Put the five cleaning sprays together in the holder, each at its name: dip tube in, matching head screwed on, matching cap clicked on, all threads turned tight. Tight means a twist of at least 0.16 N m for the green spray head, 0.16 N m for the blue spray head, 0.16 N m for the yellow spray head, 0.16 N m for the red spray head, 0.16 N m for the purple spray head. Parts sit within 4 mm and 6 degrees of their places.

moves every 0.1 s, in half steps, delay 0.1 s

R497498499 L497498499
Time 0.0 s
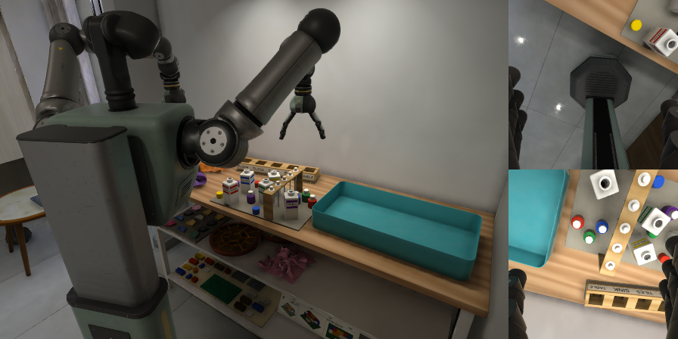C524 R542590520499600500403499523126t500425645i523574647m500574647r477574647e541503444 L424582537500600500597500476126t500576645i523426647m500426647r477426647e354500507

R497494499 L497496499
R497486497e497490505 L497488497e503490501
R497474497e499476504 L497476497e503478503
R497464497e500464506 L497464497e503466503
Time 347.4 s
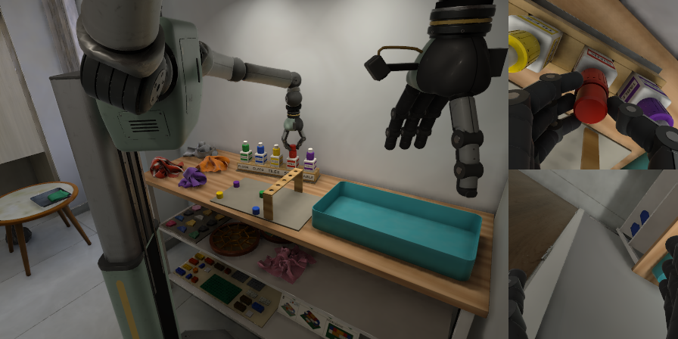C524 R561543345499600501498499600126t500425645i523574647m500574647r477574647e488456327 L544630598501600499600499498025t500520644i523482646m500477647r477483646e478535576

L497492499i500503500m500508498
L497490499
L497490497r500501500
Lm500509498
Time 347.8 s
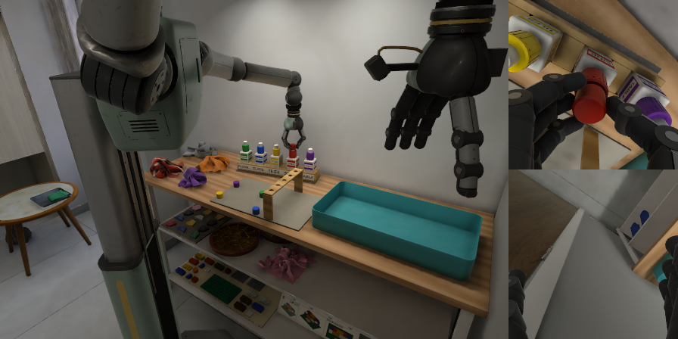C524 R561543345499600501498499600126t500425645i523574647m500574647r477574647e488456327 L545629598501600499600499498025t500519644i523485645m500477647r477485645e478535576

hold
hold
L499502498
L499504498
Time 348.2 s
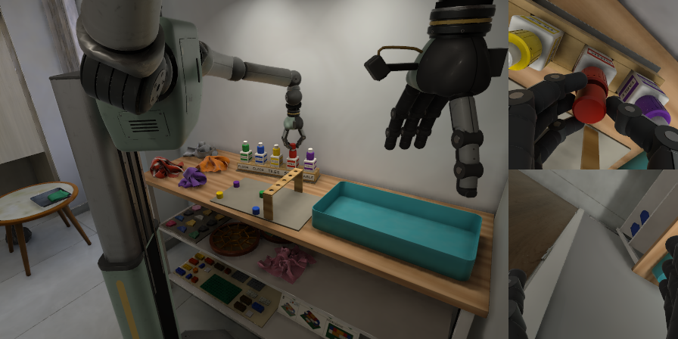C524 R561543345499600501498499600126t500425645i523574647m500574647r477574647e488456327 L545629598501600499600499498025t500519644i523485645m500477647r477486645e478535576

L497504499
L497504497t500496499m500507498
L497502497t500499500m500502500
Lt500501500m500499500
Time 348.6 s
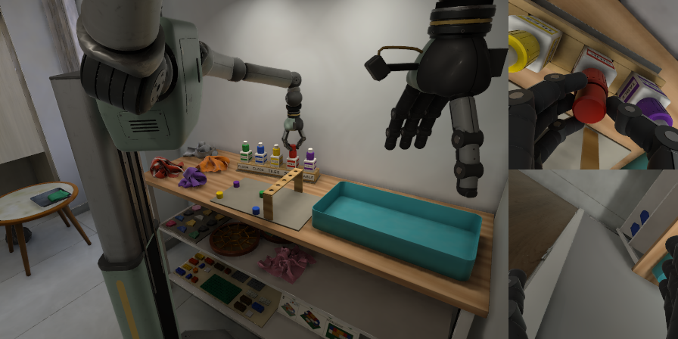C524 R561543345499600501498499600126t500425645i523574647m500574647r477574647e488456327 L545630598501600499600499498025t500519644i523485645m500477647r477486645e478535576

Li500499500r500499500
Lt500501500i500498500m500499500r500498500
L497498499t500501500m500499500
Lt500503500i500496500m500497500r500496500
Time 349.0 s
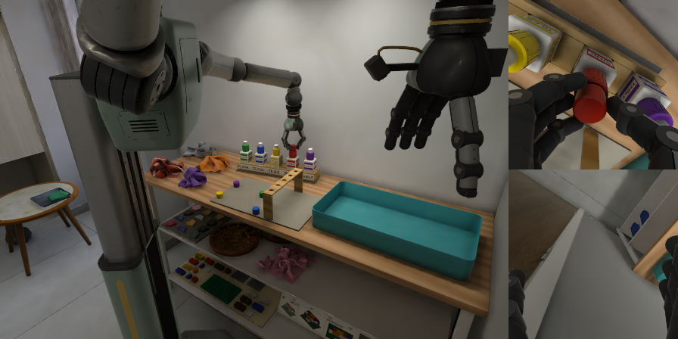C524 R561543345499600501498499600126t500425645i523574647m500574647r477574647e488456327 L545630598501600499600499498028t500521644i523484645m500475647r477484645e478535576

Lt500507500i500491501m500494500r500491501
Li500491501m500496500r500491501
Li500492500m500498499r500492501
Li500495501m500501500
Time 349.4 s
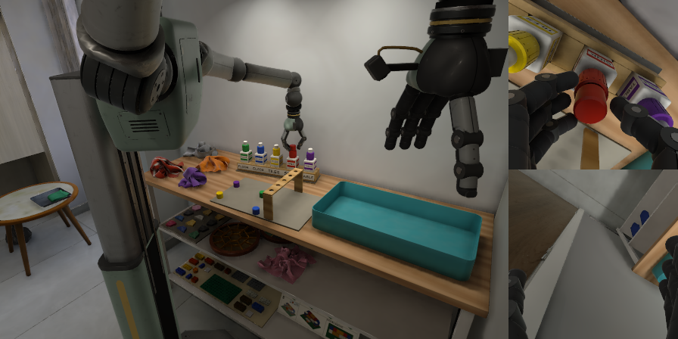C524 R561543345499600501498499600126t500425645i523574647m500574647r477574647e488456327 L545630598501600499600499498038t500527644i523476646m500471647r477476646e478535576

Lt500502500m500502499
L497496499m500502500
L497486499
L497476499
L499470496
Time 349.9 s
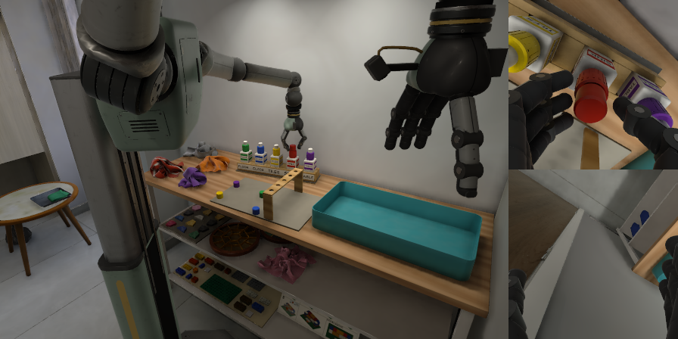C524 R561543345499600501498499600126t500425645i523574647m500574647r477574647e488456327 L545629598501600499600499498038t500528644i523473647m500473647r477474646e478535576

L495472497
L483480499
L470488499
L464496499
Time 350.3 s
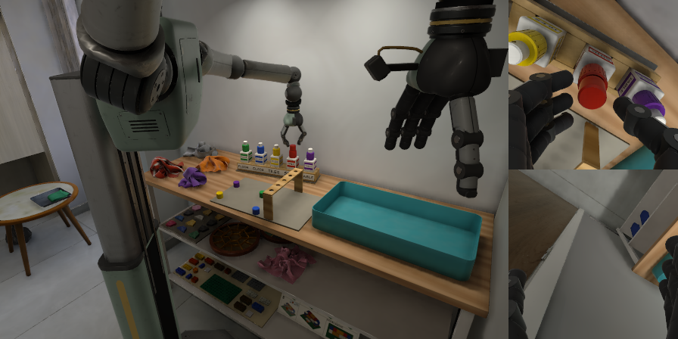C524 R561543345499600501498499600126t500425645i523574647m500574647r477574647e488456327 L543624598501600499600499498038t500528644i523473647m500473647r477474646e474532578

L468502498
L480512498
L491520499
L495530497t500499501
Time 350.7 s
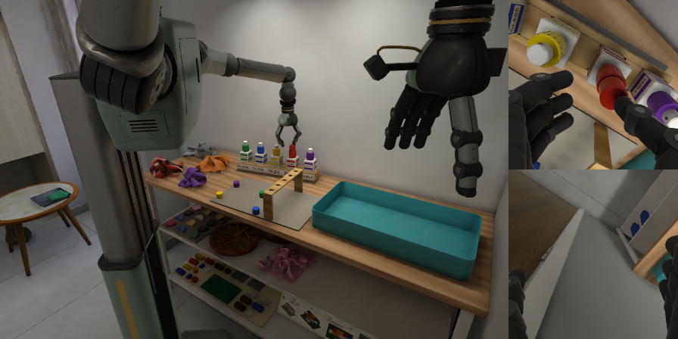C524 R561543344499600501498499600126t500425645i523574647m500574647r477574647e488456327 L538624598502600499600498498039t500530644i523473647m500473647r477474646e470530580

L493538498
L489544499
L487548500
L487548500t500500503
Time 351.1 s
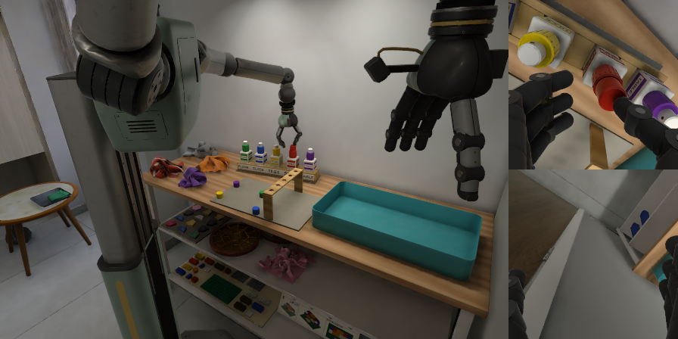C524 R561544343500600501498499600126t500425645i523574647m500574647r477574647e488456328 L539625598506600499600494498037t500528643i523473647m500473647r477474646e469531580

L485546500
L485532500
L484518501t500502504
L485504500t500502504
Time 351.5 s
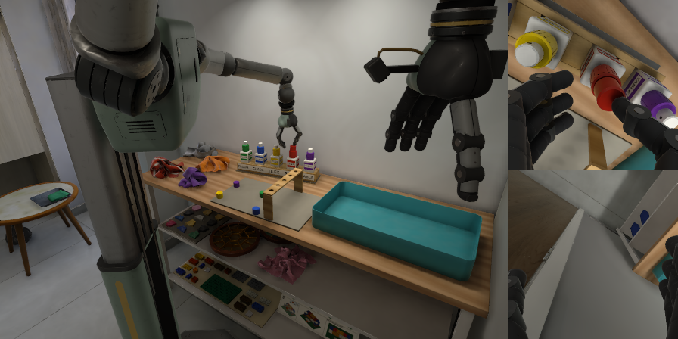C524 R561544344499600501498499600126t500425645i523574647m500574647r477574647e489456328 L539625598506600499600494498037t500528644i523473647m500473647r477474646e469530580

L491494499
L506494498
L522496495
L530500495t500499500
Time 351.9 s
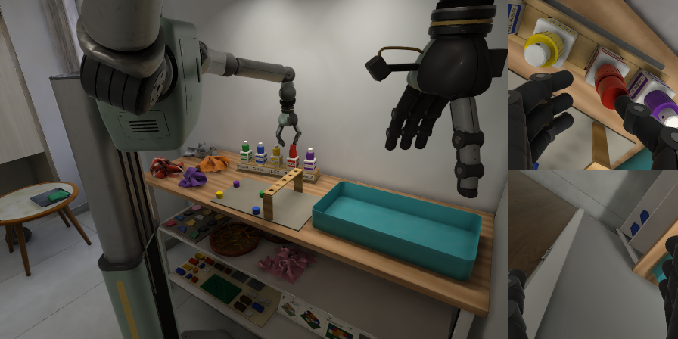C524 R561543345499600501498499600126t500425645i523574647m500574647r477574647e488456328 L540623598502600499600498498039t500529647i523473647m500473647r477474646e472531579

L528506495t500500499
L516514497t500499498
L501520497
L495522497
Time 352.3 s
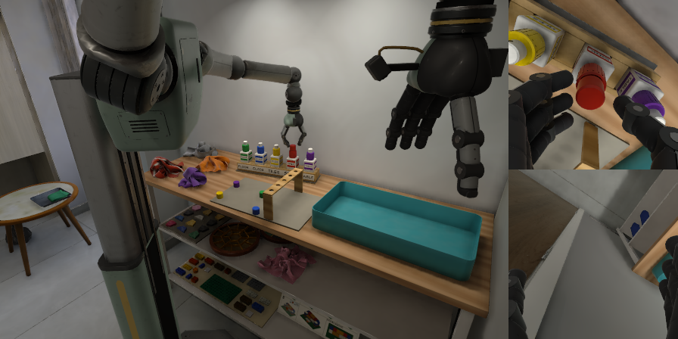C524 R562543345499600501498499600126t500425645i523574647m500574647r477574647e488456328 L545625598501600498600499498038t500529646i523473647m500473647r477474646e477534577

L495520497
L497512499
L499504498
hold
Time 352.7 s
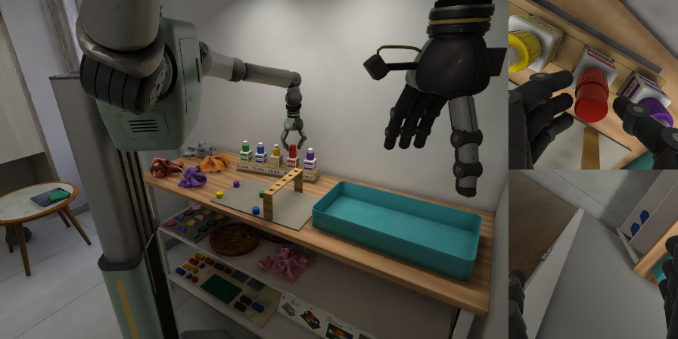C524 R561543345499600501498499600126t500425645i523574647m500574647r477574647e488456327 L545630598501600499600499498038t500528645i523473647m500473647r477474646e478535576

Lt500497500i500503500m500502500r500501501
Lt500494500i500506500m500505500r500504501
hold
Lt500494500i500506500m500505500r500506500
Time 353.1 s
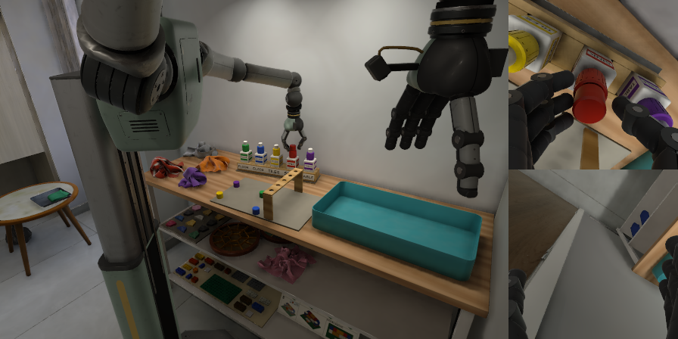C524 R561543345499600501498499600126t500425645i523574647m500574647r477574647e488456327 L545630598501600499600499498032t500525645i523476647m500475647r477475647e478535576

Li500505500m500505500r500505500
Lt500497499i500502499m500502500r500502499
Lt500494498i500503499m500503499r500502499
Lt500491496i500503498m500504498r500503498
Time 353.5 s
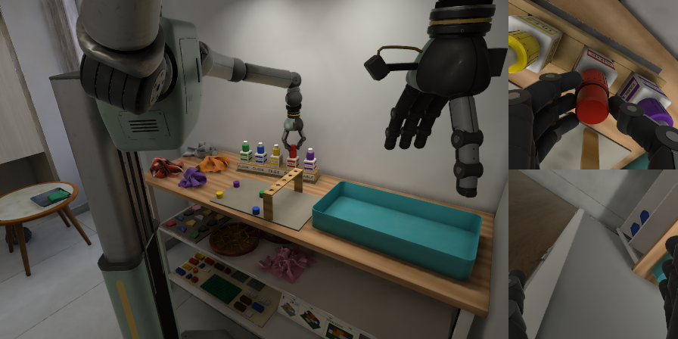C524 R561543345499600501498499600126t500425645i523574647m500574647r477574647e488456327 L545630598501600499600499498027t500522645i523481647m500478647r477480647e478535576

Lt500492497m500505498r500503499
L497494497i500503499m500508498r500503499
L497492497t500495499
L497490499
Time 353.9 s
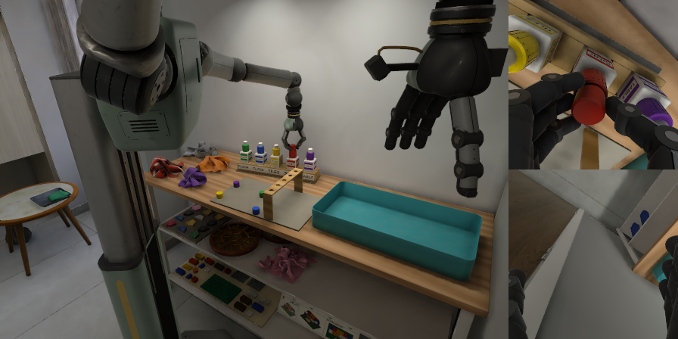C524 R561543345499600501498499600126t500425645i523574647m500574647r477574647e488456327 L545630598501600499600499498025t500519644i523484645m500476647r477483645e478535576

L497490499
Lr500501500
hold
hold
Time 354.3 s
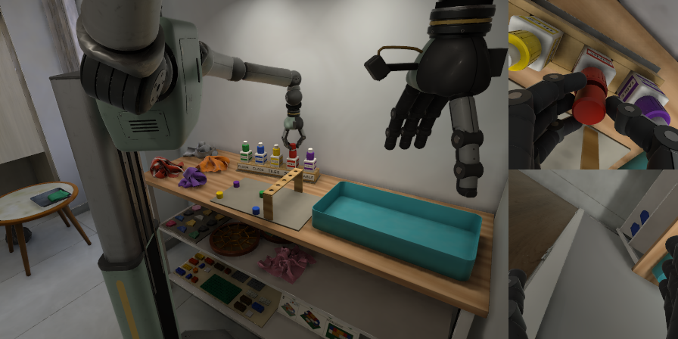C524 R561543345499600501498499600126t500425645i523574647m500574647r477574647e488456327 L545628598501600499600499498025t500519644i523485645m500477647r477484645e478535576

L497500497
L497504497
L497504497
L497504499t500496499m500507498
Lt500499500m500502500
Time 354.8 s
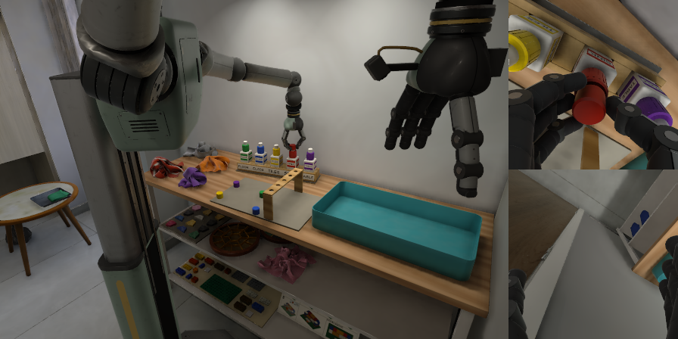C524 R561543345499600501498499600126t500425645i523574647m500574647r477574647e488456327 L545630598501600499600499498025t500519644i523485645m500477647r477484645e478535576

Lt500501500m500499500
Li500499500r500499500
Lt500501500i500498500m500499500r500498500
Lt500501500m500499500
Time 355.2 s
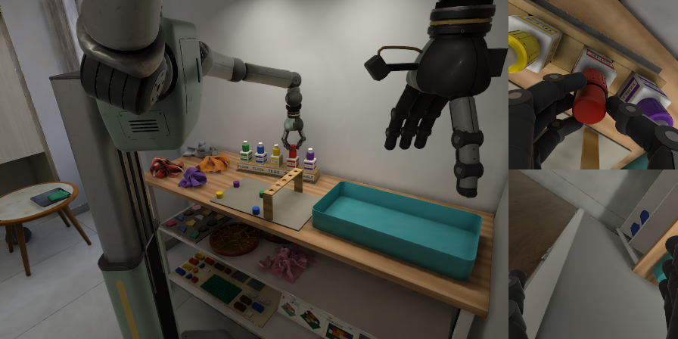C524 R561543345499600501498499600126t500425645i523574647m500574647r477574647e488456327 L545630598501600499600499498028t500520645i523484645m500475647r477484645e478535576

Lt500503500i500496500m500497500r500496500
Lt500507500i500492501m500495500r500492501
Lt500507500i500491501r500492501
Lm500499499r500493501
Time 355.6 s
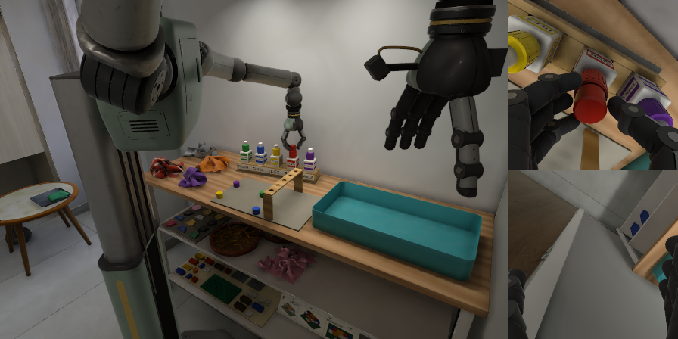C524 R561543345499600501498499600126t500425645i523574647m500574647r477574647e488456327 L545630598501600499600499498035t500524645i523479645m500472647r477479646e478535576

hold
Lt500502500m500502499
Li500498500
L499486498m500501500
L499476498
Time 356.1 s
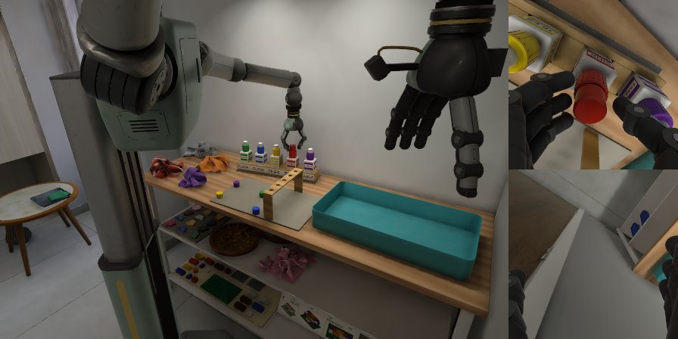C524 R561543345499600501498499600126t500425645i523574647m500574647r477574647e488456327 L544630598501600499600499498039t500528645i523474646m500472646r477474646e478535576

L497470499
L494472495
L482480497
L470488499
